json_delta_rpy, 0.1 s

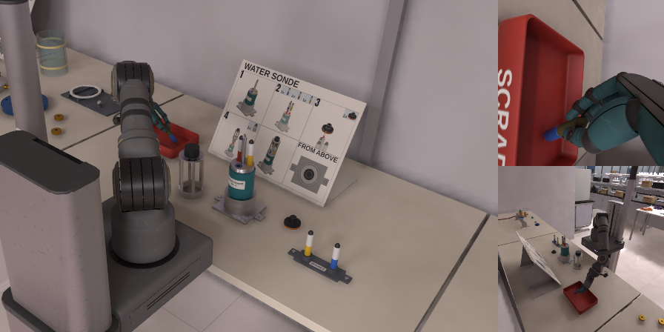R 532 378 60, 33 -47 -82, 81 58 0, 6, tips 12 29 104, 20 47 105, 4 48 105. Base. Camera -592 -670 889, 71 46 -53, 58 -81 7

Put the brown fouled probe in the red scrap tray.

{"arm": {"position": {"x": -0.7, "y": 0.6, "z": -1.4}, "grip": 0.00, "thumb": {"thumb_x": 0.1, "thumb_y": -5.0, "thumb_z": 2.0}, "index": {"index_x": 1.0, "index_y": 3.2, "index_z": 1.2}, "middle": {"middle_x": 0.0, "middle_y": 3.4, "middle_z": 1.8}}}
